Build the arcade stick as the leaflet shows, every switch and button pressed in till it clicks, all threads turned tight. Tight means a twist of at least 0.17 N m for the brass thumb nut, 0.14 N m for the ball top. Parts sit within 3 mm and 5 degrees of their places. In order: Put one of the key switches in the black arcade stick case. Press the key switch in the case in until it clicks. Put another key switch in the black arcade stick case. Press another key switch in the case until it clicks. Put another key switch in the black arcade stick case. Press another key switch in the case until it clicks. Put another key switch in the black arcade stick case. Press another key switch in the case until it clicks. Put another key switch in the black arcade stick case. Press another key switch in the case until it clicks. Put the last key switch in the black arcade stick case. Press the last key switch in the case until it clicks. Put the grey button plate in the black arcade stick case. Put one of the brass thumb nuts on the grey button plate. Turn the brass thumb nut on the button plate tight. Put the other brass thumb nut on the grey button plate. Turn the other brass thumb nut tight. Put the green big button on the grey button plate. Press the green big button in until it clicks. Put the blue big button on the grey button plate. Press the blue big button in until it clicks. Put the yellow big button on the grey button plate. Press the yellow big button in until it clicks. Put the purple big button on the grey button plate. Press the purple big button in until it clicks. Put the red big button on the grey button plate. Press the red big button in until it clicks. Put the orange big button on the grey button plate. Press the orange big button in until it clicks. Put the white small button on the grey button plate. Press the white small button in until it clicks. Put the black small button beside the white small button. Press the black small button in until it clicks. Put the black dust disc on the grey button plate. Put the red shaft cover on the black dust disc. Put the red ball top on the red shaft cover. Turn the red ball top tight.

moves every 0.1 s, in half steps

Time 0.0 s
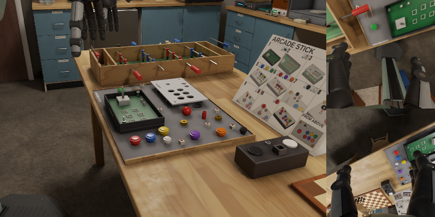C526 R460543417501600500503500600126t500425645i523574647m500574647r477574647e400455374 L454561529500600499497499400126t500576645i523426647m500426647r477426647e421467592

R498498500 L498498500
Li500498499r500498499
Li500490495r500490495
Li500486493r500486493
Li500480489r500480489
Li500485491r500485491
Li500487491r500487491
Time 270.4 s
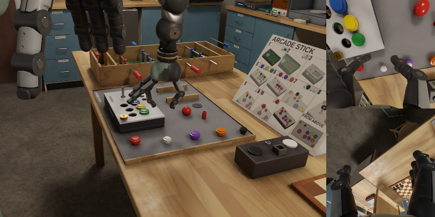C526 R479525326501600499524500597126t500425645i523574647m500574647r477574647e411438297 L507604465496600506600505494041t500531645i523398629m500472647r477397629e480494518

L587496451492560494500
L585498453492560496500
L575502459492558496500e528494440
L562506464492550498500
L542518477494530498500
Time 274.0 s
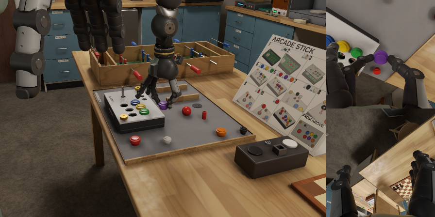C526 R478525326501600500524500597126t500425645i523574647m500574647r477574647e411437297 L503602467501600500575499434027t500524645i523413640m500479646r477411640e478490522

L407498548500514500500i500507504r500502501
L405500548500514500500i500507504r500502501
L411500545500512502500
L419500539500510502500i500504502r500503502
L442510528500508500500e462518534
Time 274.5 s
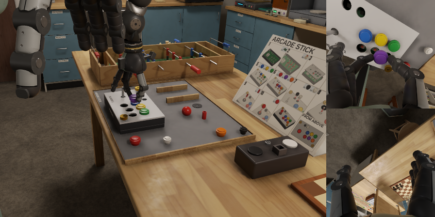C526 R478525327501600500524500597126t500425645i523574647m500574647r477574647e411437297 L480603479502600500567499426027t500524645i523421645m500479646r477414641e464491538

L467520516
L486514505502502502500
L496504500
hold
hold
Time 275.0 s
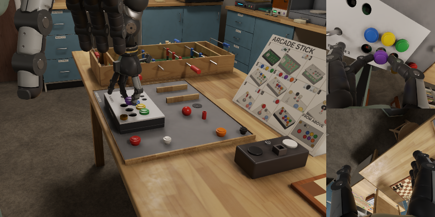C526 R479526326501600499524500597126t500425645i523574647m500574647r477574647e411438297 L477605480501600501566500425027t500524645i523422645m500479646r477415643e462494540

L498510500
L498520498
L498520498
L498514498
L496512496
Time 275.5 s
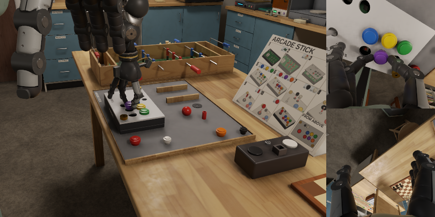C526 R479525327501600499524500597126t500425645i523574647m500574647r477574647e411438297 L477610480501600501566500425027t500524645i523422645m500479646r477415643e463496539

L494510496
L496508498
L498506500
hold
L498500500
hold
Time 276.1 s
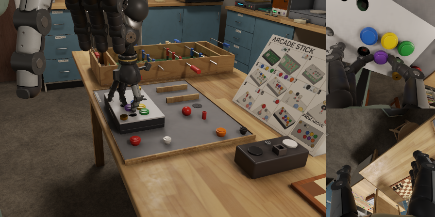C526 R479525327501600499524500597126t500425645i523574647m500574647r477574647e411438297 L477612480501600501566500425027t500524645i523422645m500479646r477415643e464497538

hold
Lt500490497m500514496r500499499
L498500500t500497499m500505499r500499500
Lt500501500m500499500r500499500
hold
Lt500501500r500501501
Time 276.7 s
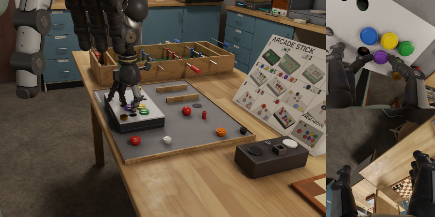C526 R478525326501600499524500597126t500425645i523574647m500574647r477574647e411438297 L477612480501600501566500425030t500525645i523422645m500477646r477415642e464497538

Lt500501500m500499500
L498496500t500503500m500498500
L498492500t500504500m500497500
L498482500t500503500m500498500
L496476502t500501500i500489494r500494496
L491478509504500502500i500485491m500499500r500490493
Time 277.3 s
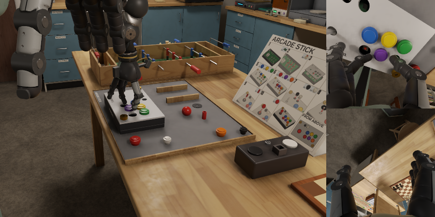C526 R479525326501600499524500597126t500425645i523574647m500574647r477574647e411438297 L477609480501600501566500425036t500528645i523420644m500474646r477414642e463496539

L485486515508500506500i500481488
L481494519509500509500i500486490r500489491
L481498519509500509500i500490493
L487504513i500494495r500493494
L496510504r500495496
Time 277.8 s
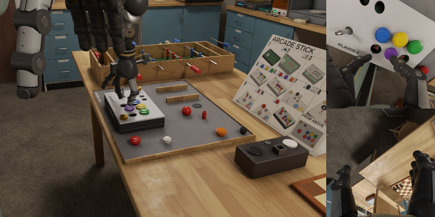C526 R479525326501600499524500597126t500425645i523574647m500574647r477574647e411438297 L473608484495600507566509425037t500528645i523399631m500474646r477401632e464495538

L498512500502500500500
L498512498t500501500
L498514500
L498518500t500503501
Lt500505502
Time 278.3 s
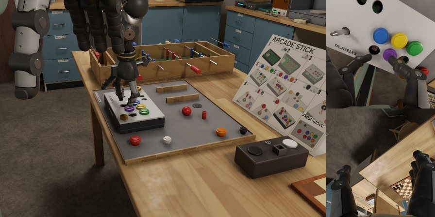C526 R478525326501600500524500597126t500425645i523574647m500574647r477574647e411438297 L474609483496600507566508425032t500524642i523398629m500474646r477397629e464496538

Lt500507503
Lt500508504
Lt500509505
L494512506t500512505m500498500
L494502506t500514505
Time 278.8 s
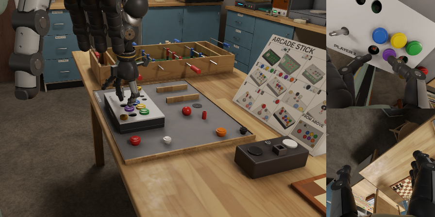C526 R478525326501600500524500597126t500425645i523574647m500574647r477574647e411438297 L474609483496600507566508425033t500524643i523398629m500473646r477397629e464496538

L494490502t500515504
L499478492502498502500t500514503
L503472480500494502500t500506501
L508478462500482500500t500496498e530488474
L511490447498470498500t500493498e539496460
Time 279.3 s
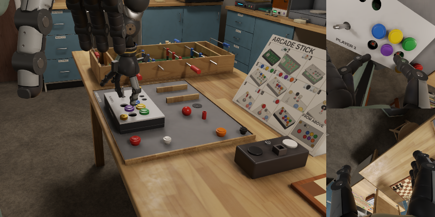C526 R479525327501600499524500597126t500425645i523574647m500574647r477574647e411438297 L474605481495600507569509428048t500537647i523398629m500472646r477397629e467494536

L516496435498464496500e543504455
L516500429496464496500e543506449
L519498425496464496500
L519498425496462494500
L516500429498462494500
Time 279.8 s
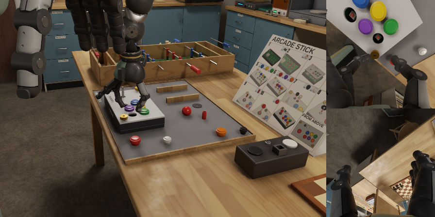C526 R479525326501600499524500597126t500425645i523574647m500574647r477574647e411438297 L480604460498600502591503458041t500531645i523398629m500472646r477397629e478496522

L514498429498462496500
L514500437498464496500
L511504451498470496500
L506518468498482496500
L503530484
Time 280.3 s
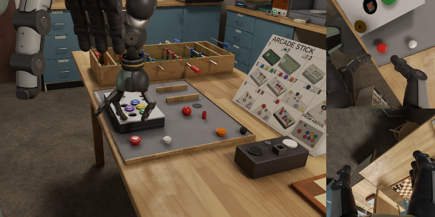C526 R479525326501600500524500597126t500425645i523574647m500574647r477574647e411438297 L484606445501600500599499485041t500531645i523398629m500472646r477397629e484499509

L500524494
hold
hold
hold
L498516500
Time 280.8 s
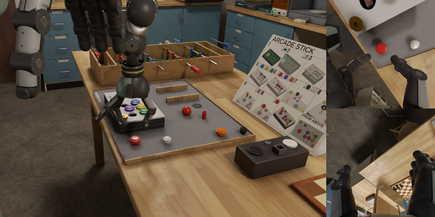C526 R478525326501600499524500597126t500425645i523574647m500574647r477574647e411438297 L484609444501600500599499485041t500531645i523398629m500472646r477397629e485501508

L498534500
L498542502e501522486
L500540500e501520488
L500534500e501516490
L498526502
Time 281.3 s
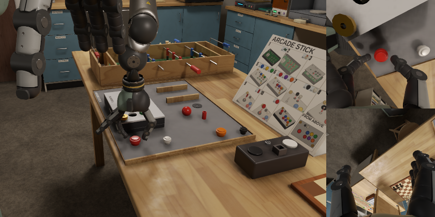C526 R479525326501600499524500597126t500425645i523574647m500574647r477574647e411438297 L484620444501600500599499485041t500531645i523398629m500472646r477397629e485507505

L498514502
hold
hold
L500500500t500498500m500502500
Lt500494500m500505500
hold
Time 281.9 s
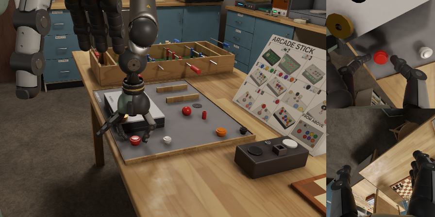C526 R478525326501600500524500597126t500425645i523574647m500574647r477574647e411438297 L484622444501600500599499485038t500529645i523398629m500473646r477397629e485508505

Lt500494500m500505500
Lt500494500m500505500
Lt500497500m500505500
L498484502t500495498i500501501m500507498r500501501
L498466502t500491496i500506505m500514495r500504503
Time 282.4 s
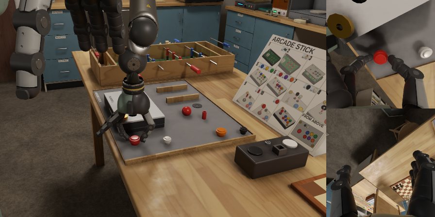C526 R479525326501600500524500597126t500425645i523574647m500574647r477574647e411438297 L484620444501600500599499485030t500524646i523398629m500477647r477397629e485507505

L496444506t500487495m500520492r500506505
L493432516500498500500i500506505r500506505
L488434533500484500500t500487496i500506505r500506505
L483446549500468502500i500507505m500519493r500506505
L482464559500446502500i500507505r500507505
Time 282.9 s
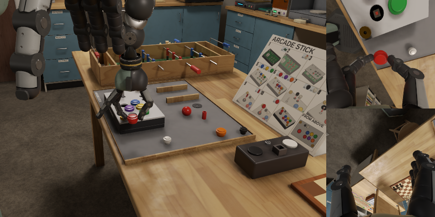C526 R478525326501600500524500597126t500425645i523574647m500574647r477574647e411438297 L482605450501600500600499498027t500523645i523406637m500478646r477406636e481499516

L480482565500430500500i500507504r500506504
L475492579500422500500i500507504e449494571
L472498588500420500500i500506503r500504502e439490576
L470500592500420502500i500506503r500504502
L472498588500424500500i500506503r500504502
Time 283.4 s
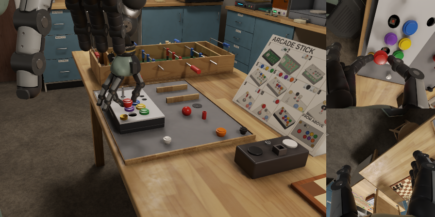C526 R479525326501600500524500597126t500425645i523574647m500574647r477574647e411438297 L476602472501600500577499563027t500523645i523416642m500478646r477414641e466496536

L475500581500428500500i500506503r500505503
L478502567500436500500
L485510545502460500500
L491518523502484500500
L496514508
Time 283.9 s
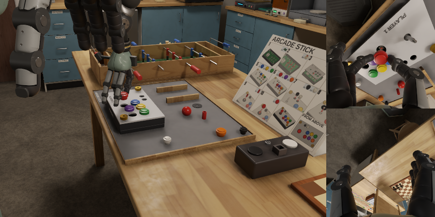C526 R478525327501600499524500597126t500425645i523574647m500574647r477574647e411438297 L471605488501600501540498592027t500523645i523422645m500478646r477419644e451496548

hold
L498498500500500500500
hold
hold
hold
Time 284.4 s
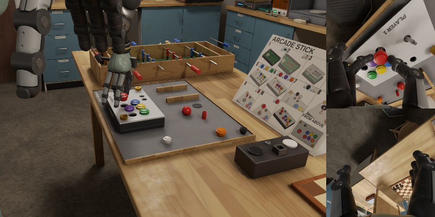C526 R478525327501600499524500597126t500425645i523574647m500574647r477574647e411438297 L471605489501600501540498592027t500523645i523422645m500478646r477419644e450496548

L498510500
L496520500
L496520500
L500516500
L502512498
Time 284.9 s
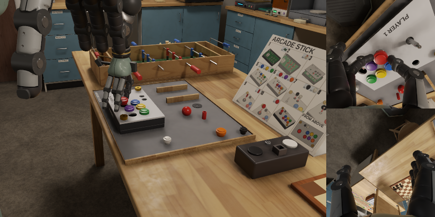C526 R479525327501600499524500597126t500425645i523574647m500574647r477574647e411438297 L471609489501600501540498592027t500523645i523422645m500478646r477419644e452498547

L502508498
L500508498
L498508500
hold
hold
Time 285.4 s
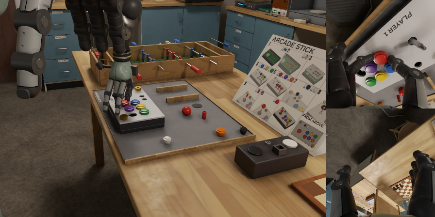C526 R479525327501600499524500597126t500425645i523574647m500574647r477574647e411438297 L471612489501600501540498592027t500523645i523422645m500478646r477419644e453499546

hold
L498500498t500493498m500510497
Lt500501500m500501500
Lm500499500
Lt500501500
Lm500499500
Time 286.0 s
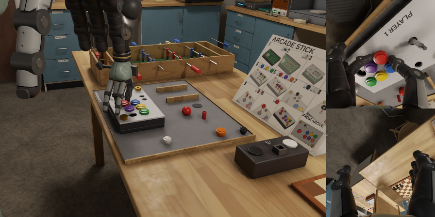C526 R479525327501600499524500597126t500425645i523574647m500574647r477574647e411438297 L471612488501600501540498592031t500525645i523422645m500476646r477419644e453499546

Lt500501500m500499500
L498496500t500503500m500497500
L498492500t500504500m500497500
L498484500t500503500i500498499r500499499
L498476498498500500500t500501500i500487493r500489493
L493478490494500502500i500486492r500487492
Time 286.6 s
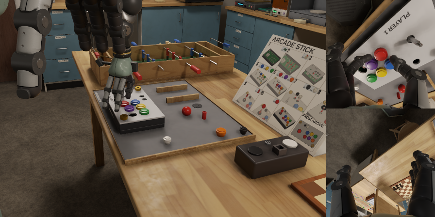C526 R479525327501600499524500597126t500425645i523574647m500574647r477574647e411438297 L471608488501600500540500592037t500529645i523415642m500473646r477414641e451498547

L489486479490500505500i500486492r500487491
L488492475490500505500i500487491r500488491
L489498477490500505500i500490492r500491493
L491504485r500493495
L496508496i500496496
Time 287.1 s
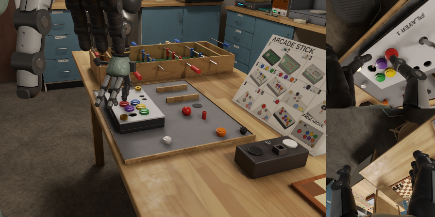C526 R479525327501600499524500597126t500425645i523574647m500574647r477574647e411438297 L469608483497600492540508591037t500528645i523402633m500473646r477398630e451497548

L498510502r500499499
L498512502i500496496r500499499
L498516502498500500500
L498518502t500502501
L498518500t500503502
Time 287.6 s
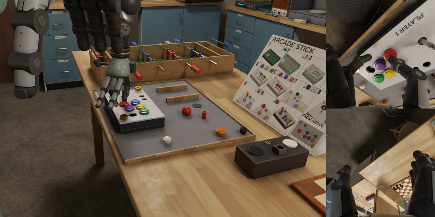C526 R478525326501600500524500597126t500425645i523574647m500574647r477574647e411438297 L469609484498600493540507591034t500525643i523402633m500473646r477399631e451498548

Lt500505502i500493494
Lt500506503
Li500496496
L498514498t500509504m500498500
L498504498t500510504
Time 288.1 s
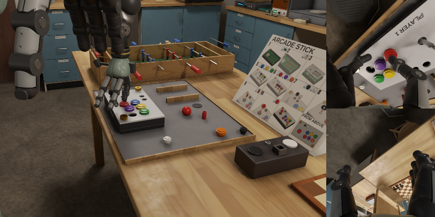C526 R478526326501600500524500597126t500425645i523574647m500574647r477574647e411438297 L469609483498600494540507591036t500526644i523398629m500473646r477399631e451498548

L498490498t500510504
L508478499t500510503
L518470495498504502500t500504501e508486497
L541478487500514500500t500498499e533488480
L566490478502526498500t500495498e554492465
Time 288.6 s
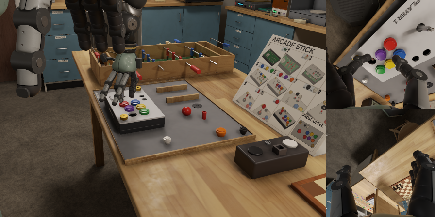C526 R478525327501600499524500597126t500425645i523574647m500574647r477574647e411438297 L476604481496600493546508588044t500534646i523398629m500472646r477399631e453496546

L584496473502530498500
L592498470502532498500
L592500470504532498500
L594498470504532496500
L592496472502532496500
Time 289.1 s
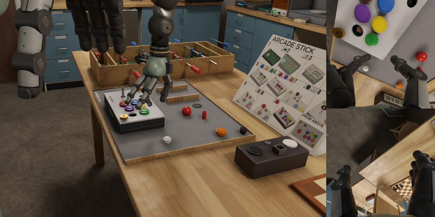C526 R479525327501600499524500597126t500425645i523574647m500574647r477574647e411438297 L502604473496600496571505570041t500531645i523398629m500471646r477399631e470496532

L592496472502532496500e552494435
L594498470502532496500e553492427
L596498470502534496500
L594498470502532496500
L594498472502532496500
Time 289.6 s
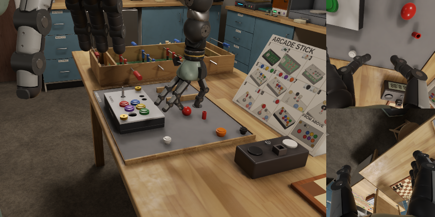C526 R479525326501600499524500597126t500425645i523574647m500574647r477574647e411438297 L528604466497600499589503546041t500530645i523398629m500471646r477399631e483495513

L594498472502534494500
L588500473500532494500
L576502475500528496500
L561506482500524496500
L537518488500514496500
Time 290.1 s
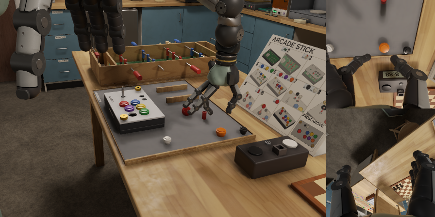C526 R479525326501600499524500597126t500425645i523574647m500574647r477574647e410438297 L549606459499600500598501521041t500530645i523398629m500471646r477399631e490497491

L514528495
L504520500
hold
L498498500
L496498500
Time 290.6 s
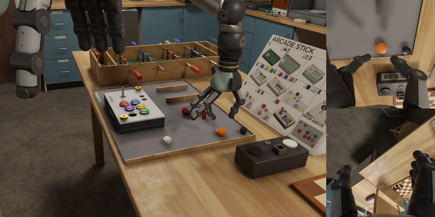C526 R478525326501600499524500597126t500425645i523574647m500574647r477574647e410438297 L550610459500600500598500520041t500530645i523398629m500471646r477399631e491500487

L496502500
L498516500
L498532500
L496540502502500500500
L496542502
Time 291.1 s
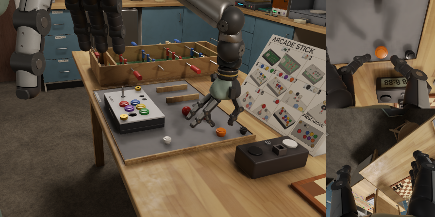C526 R479525326501600499524500597126t500425645i523574647m500574647r477574647e410438297 L550617459499600501598500520041t500530645i523398629m500471646r477399631e491504484

L498534500
L498524502
L496512502
hold
hold
hold
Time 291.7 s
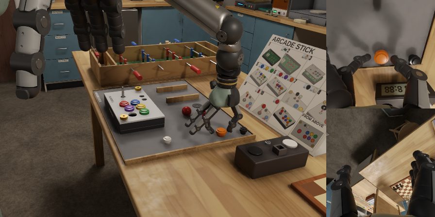C526 R479525326501600500524500597126t500425645i523574647m500574647r477574647e410438297 L550622459500600501598500520041t500530645i523398629m500471646r477399631e490509480

hold
Lt500498500m500501500
L496500500t500495500m500505500
Lt500495500
Lt500495500m500505500
Lt500495500m500505500
L496496502t500495500m500505500
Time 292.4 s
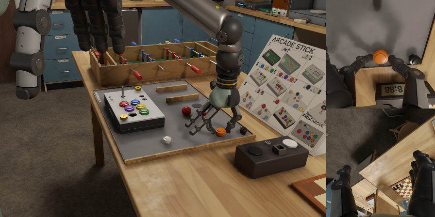C526 R478525326501600500524500597126t500425645i523574647m500574647r477574647e410438297 L550622459500600501598500520030t500525645i523398629m500477647r477399631e490509480

L496480502t500498499m500503499
L496460502t500494498i500502502m500510497r500501500
L488434503t500489496i500505504m500517493r500504503e504448534
L472422506t500487496i500506505m500519493r500506505
L449428511500508500500t500487496i500506505m500519493r500506504
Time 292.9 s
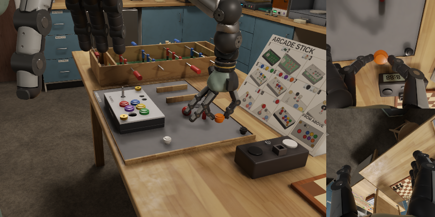C526 R479525326501600500524500597126t500425645i523574647m500574647r477574647e410438297 L546608459500600501598499520027t500524645i523402633m500479646r477406637e491499490

L427450515500520502500i500506505r500504503
L409472518500526502500i500507505r500503502
L397488520500528500500i500507504
L391496519498528500500i500507504
L389498519500528502500i500507504r500499499e470490562
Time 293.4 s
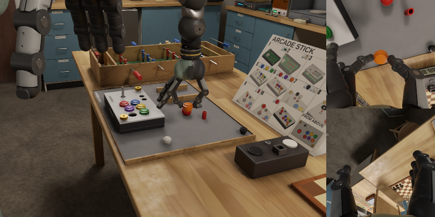C526 R478525326501600500524500597126t500425645i523574647m500574647r477574647e411438297 L521602464501600500600499495027t500523645i523412640m500479646r477413641e483491513

L391500519500526502500i500507504r500499499e473488550
L389500519500526502500
L393498517500526502500i500506503
L391500519500528502500i500505503
L397498520500526500500
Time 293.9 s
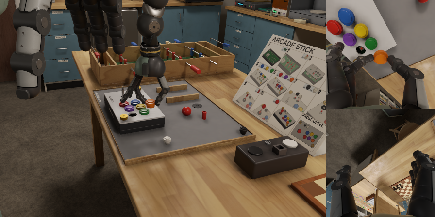C526 R479525326501600500524500597126t500425645i523574647m500574647r477574647e411438297 L492602469501600500595499470027t500523645i523420644m500479646r477416643e475490527

L407502518500522500500
L435512510500516500500
L466520504500508502500
L486514501
hold
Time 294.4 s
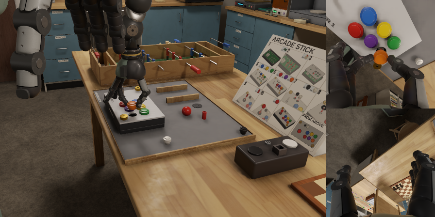C526 R479525326501600499524500597126t500425645i523574647m500574647r477574647e411438297 L480605471501600500592499460027t500523645i523422645m500479646r477416643e470493532

hold
hold
L500510500
L502520498
L500520498
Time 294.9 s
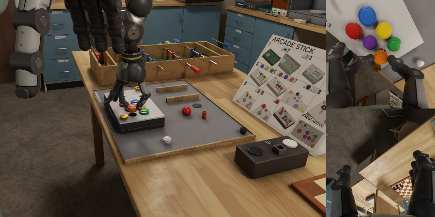C526 R478525327501600499524500597126t500425645i523574647m500574647r477574647e411438297 L481608471501600500592500461027t500523645i523422645m500479646r477416643e471494531

L498516496
L496512496500500498500
L496508496
L496508498
L498506500
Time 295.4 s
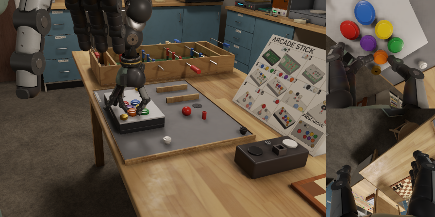C526 R478525326501600499524500597126t500425645i523574647m500574647r477574647e411438297 L480612470501600501592499461027t500523645i523422645m500479646r477416643e472496529

L498504500
hold
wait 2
Lt500493498m500510497r500497499
L498500500t500499500m500501500r500499500
Lt500501500m500499500
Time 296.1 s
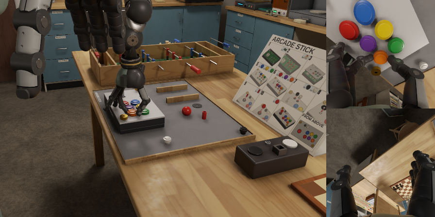C526 R478525326501600499524500597126t500425645i523574647m500574647r477574647e411438297 L480612470501600500592499461028t500524645i523422645m500478646r477415643e472496529

Lt500501500r500502501
Lt500501500m500500499
L498498500t500502500i500498499m500499500r500501501
L498496500t500504500i500496498m500497500r500496498
L498492500t500504500i500496498
